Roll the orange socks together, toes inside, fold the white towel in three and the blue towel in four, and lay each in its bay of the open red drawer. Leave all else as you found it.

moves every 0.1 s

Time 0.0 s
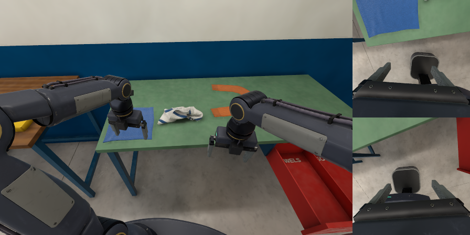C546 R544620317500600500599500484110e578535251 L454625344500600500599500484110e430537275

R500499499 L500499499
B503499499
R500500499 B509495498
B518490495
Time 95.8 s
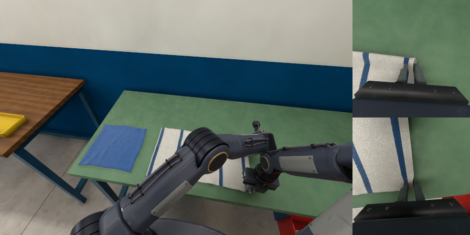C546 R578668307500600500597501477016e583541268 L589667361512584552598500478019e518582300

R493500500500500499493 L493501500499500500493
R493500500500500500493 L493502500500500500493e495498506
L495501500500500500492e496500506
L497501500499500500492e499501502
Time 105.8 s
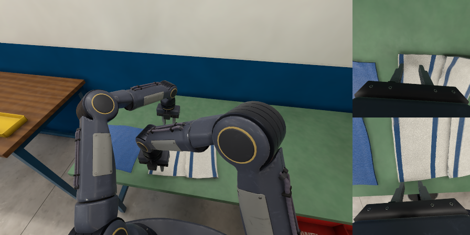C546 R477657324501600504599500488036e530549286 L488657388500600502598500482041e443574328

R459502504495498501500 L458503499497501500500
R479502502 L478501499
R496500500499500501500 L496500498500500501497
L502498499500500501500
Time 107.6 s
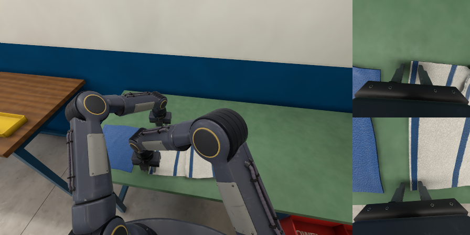C546 R470668328500600501600500491036e522561295 L480668391502599514600500490038e437574327

R506501498500500500477 L506501498500500501475
R507501498 L507501498
R507500498500500501490 L507501497500500500463
R507500499500500500493 L505501498
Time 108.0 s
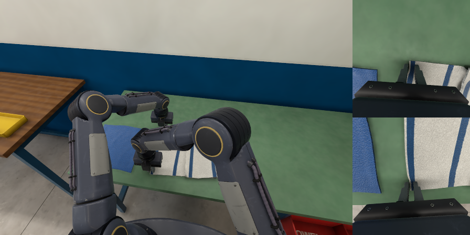C546 R472668328500600501600500491011e523560295 L482668391502599515600500490011e438574327

R507501498500500500494 L506501498
hold
hold
hold
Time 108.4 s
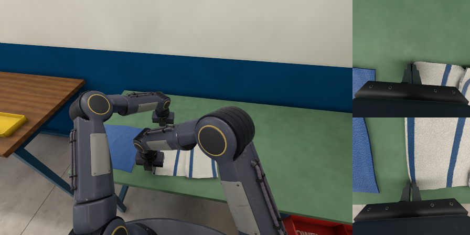C546 R473668328499600501600501491005e524559295 L483668391502599515600500490003e439574328

R504499499 L503498498e499503502
R512483498500500499490 L511482497e503497499
R520465496 L519464496
R526458495 L526457495
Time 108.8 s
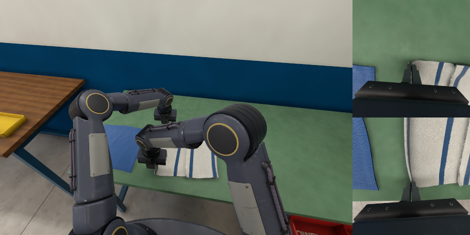C546 R478660327500600501600500491003e530554291 L488660390502599515600500490003e441571326

R531460496 L530460496
R536466496 L536466496
R540471495499500500500 L540472495
R543477495 L542478494
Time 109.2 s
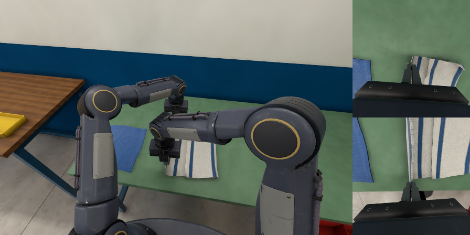C546 R492645325500600501600500491003e544544284 L502645389502599515600500490003e450567325

R545483495 L543483494
R543494495 L542493494e530510506
R543503495 L542503494500500500500
R542513496 L541513495
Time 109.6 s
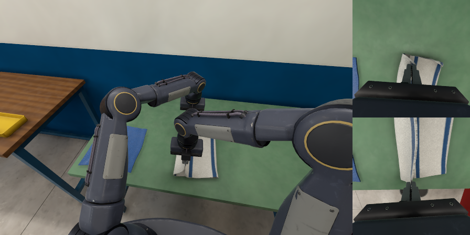C546 R512642324500600500600500491003e557540277 L521642387501599514600500490003e463570327

R538518496 L538518496
R523513496 L524513497
R507504498
L499499499
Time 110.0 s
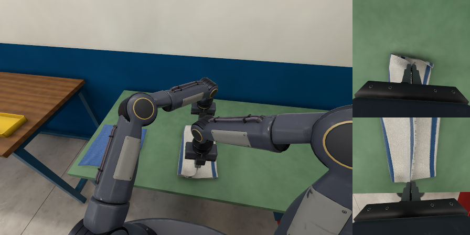C546 R522647323500600500600500491003e562540276 L532647386501599514600500490003e472575328

hold
hold
R500499499
R499499499
L499499498
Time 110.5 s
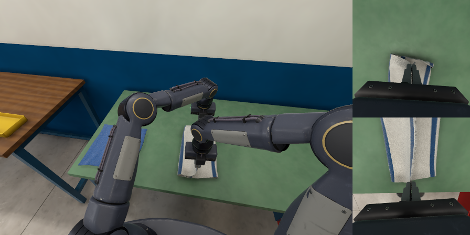C546 R522647323500600500600500491003e562540276 L531647386501599514600500490003e472575328

hold
hold
hold
R516512498500499500500 L516512498
R531524497 L531524497499501500500
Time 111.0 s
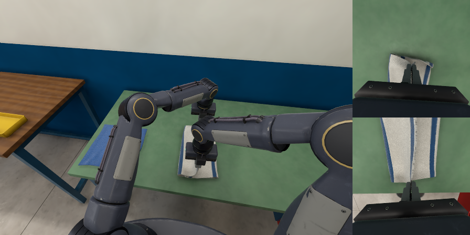C546 R525649323500600500600500491003e563540277 L534649386502599514600500490003e474577328

R533528497 L532528496
R524524497 L523524497
R519524497 L518523497
R516523498500500500534 L516522497501500500534
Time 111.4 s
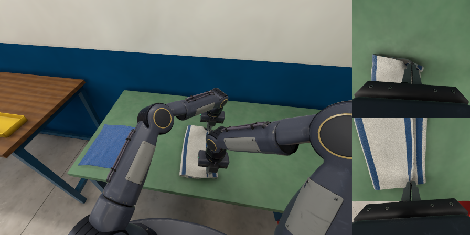C546 R535660322500600500600500492003e566543280 L544659385501599513599500489003e484586329

R510514499500500500500 L510514498
hold
hold
L499499499
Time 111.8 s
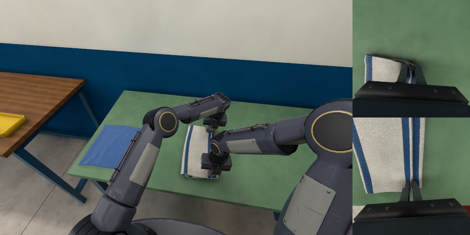C546 R539665322500600500600500492015e567544282 L548664384501599514599501489026e487589329

hold
R500496499 L500496499
R503480499 L503480498
R505465500500502500500 L505466497500501500500
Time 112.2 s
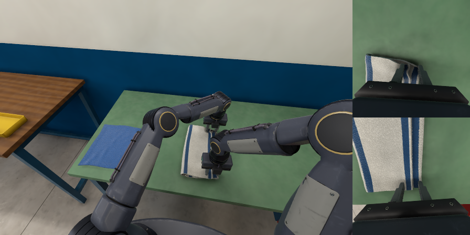C546 R539661321500600500600500492037e568542279 L549661384501599514599501489037e488588328

R502470502500512500500 L502470497499511500500
R496486503500522500504 L496485497498522501504e492499503
R493494504500529500500 L492494499498529502500e490501505
R492496503500531500506 L491496497498531503506e490502505
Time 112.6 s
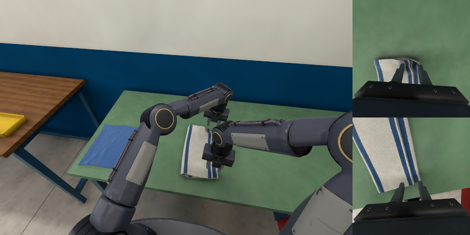C546 R539653323500600500593501464037e567540274 L548653383503599511593502462037e485585328

R491497504500531500500 L491497496498531502500
R490498505500531500509 L490498497498530502503
R489499505500532500500 L488499497498531502500
R489499504500532500500 L488499496499531502500
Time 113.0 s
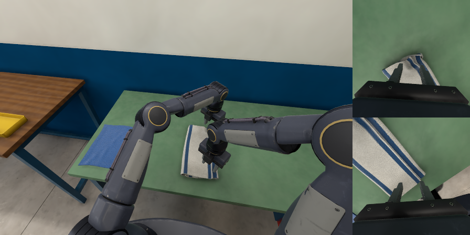C546 R535652325500600500566500425046e561539275 L544652382504600506566502425045e481585330

R489499504500531500500 L487499497499531502500
R489499505500531500504 L488499497498532502505
R489500505500531500500 L488500497498531503500
R489500505500532500500 L487500496498531503500
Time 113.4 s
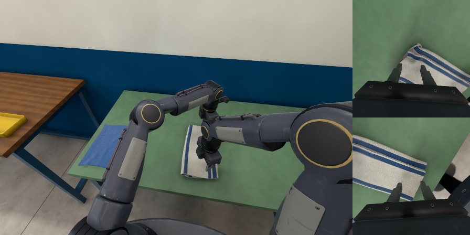C546 R530652328500600500525500403050e554539276 L539652381502600503524502403050e476585331

R489499505500531500500e486502504 L487499496498531502500
R489499504500529500500 L487499497498529502500
R493500502500518500500 L492500498499518501500
R498500500501506500503 L498499499500506500503
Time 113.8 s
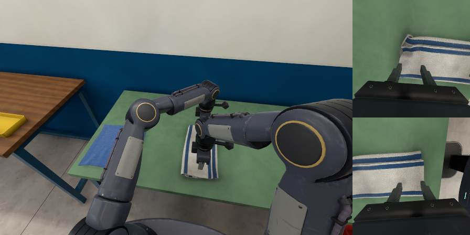C546 R526652330500600500487500401050e549540277 L534653380500600499487499401050e473585332

R500499499
hold
L500500499
L500500499500500500503
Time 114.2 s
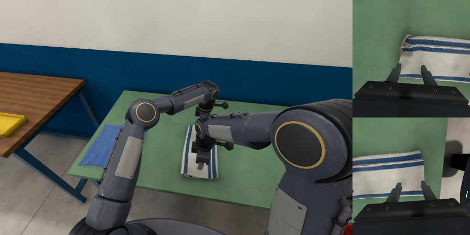C546 R526652330500600500485500401053e548540277 L534653380500600500484500401053e473585332

hold
hold
R500513498 L500512499
R500526498500501500500 L500525499501500501500e500514505
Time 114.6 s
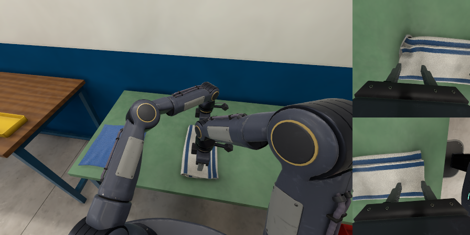C546 R526656330500600500485500401053e548540278 L534656381500600500484500401053e473586333

R500531498 L500530499
R500529498 L501528499
R500520498500500500500 L500520499
R500511498 L500512499
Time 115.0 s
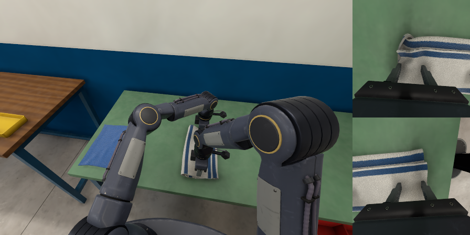C546 R526667329500600500484500401053e544545285 L534667380499600500484500401053e474592334

R500505499 L500505499500500500497
R500504499500500500490 L500504498500500500490
R501504502499500500490 L499504495500500500490
R501504505499500500490 L498504492500500500490
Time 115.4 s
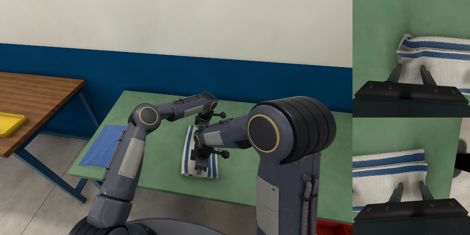C546 R526667330500600500484500401043e544546286 L534667380499600500484500401044e473592335

R502504506500500500490 L498504491500500500490
R502503508500500500490 L498503491500500500490
R502503509500500500490 L498503490500500500490
R502504507500500499490 L498504491500500500490
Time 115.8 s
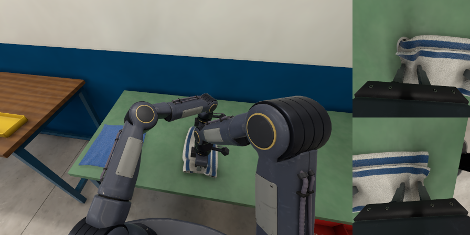C546 R527667334500600500484499401027e544547288 L534667377500600500484500401026e471589334

R502504505501500499490 L499503493500500500490
R501504501500500500490 L499504496500500500490
R501504500500500500490 L499504498500500501490
R501501500500500500491 L499502499500500501491
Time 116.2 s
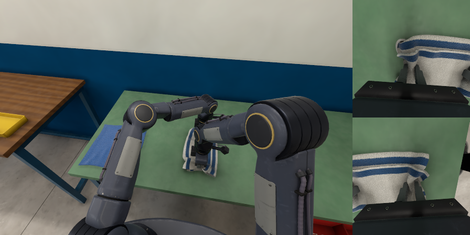C546 R527667335500600500484500401013e544547289 L534667376500600501484500401017e470588334

R501489500500500500491 L499489499500500500491
R501475499500500500494 L499475499500500500492
R501467499501500500495 L499467499500500500493
R502468499501499500500 L497467499500498500493
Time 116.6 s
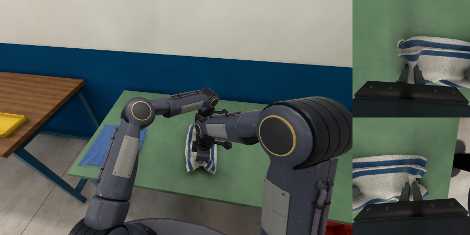C546 R527656334500600500484500401009e546543283 L533656375500600500484500401014e470584332

R504473500500491500500 L491473500500491500493e493489497
R507480501500482500500 L485480501500482500500e488491498
R510486503500477500500 L479486502500476500500
R511490503500475500500 L477490500500475500500
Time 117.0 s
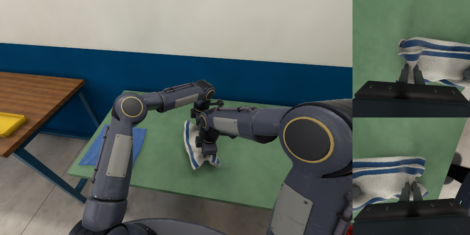C546 R531648335500600500511500401009e553540278 L526648376500600501511501401014e464578331

R512492505500474499500 L475491499500474500500
R511492507500474499500 L476491497500474500500
R511492509499474500500 L477491496500473500500
R510492510499475500500 L478492494500474500500
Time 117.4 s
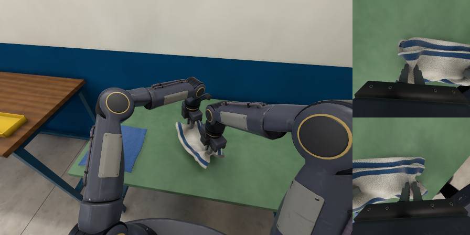C546 R536645339500600499548499412009e558541279 L516645375500600501548501412014e456572328

R509492512500475500500 L479492492500474500500
R508492513500474500500 L480492491500474500500
R508492514500474500500 L481491490500474500500e485488491
R507492513500476500500 L482492490500475500500
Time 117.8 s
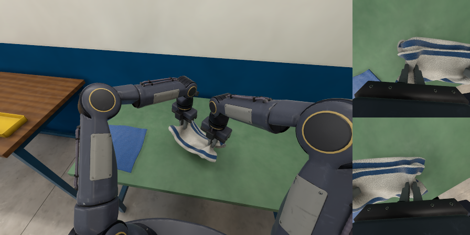C546 R539642345500600499577499436008e563543282 L507642371500600501577501436014e449565323

R503495508500485500500 L489495494499484500500
R501498502
R500500499501499500500 L500499499
L500499499501499500500
